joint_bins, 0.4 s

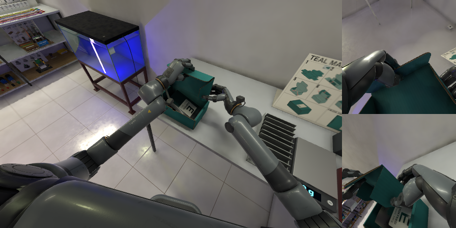R joints 15 33 -32 105 36 -19 82, 630 -45 929, 22 95 -23, 97 -23 -1, 47, tips 17 12 124, 26 76 125, 6 76 125, -15 76 121. L joints 15 26 -28 104 1 0 35, 649 51 1022, 71 -57 -41, -38 19 -91, 0, tips 17 -41 122, 24 -54 123, 6 -55 123, -13 -55 121. Torso joints 631. Base. Camera 121 17 1378, 59 14 -79, 23 -97 0

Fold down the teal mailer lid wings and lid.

124 148 130 138 138 127 126 159 128 129 128 129 133 128 128 133 128 127 133 128 128 128 128 128 128 128 128 0 128 128 128 128 128 128 128 128 128 128 128 128 128 128 128 128
